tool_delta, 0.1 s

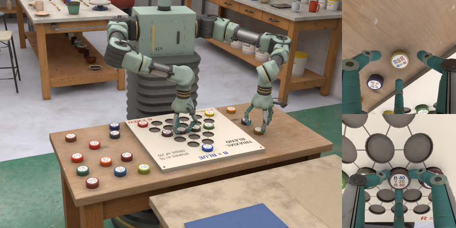R 74 821 1631, 0 100 0, -99 0 11, 40, tips 0 -27 146, 24 14 145, -25 14 145. L 414 813 1680, 0 100 0, 11 0 -99, 78, tips 0 47 146, 41 -24 146, -41 -23 146. Base. Camera 853, 2 42 91, 100 -4 0

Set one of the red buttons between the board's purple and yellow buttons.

R500501500500500500486t500502499i497498499m503498499 L499501500500500500501t500500500i500501500m500500500 B500500500
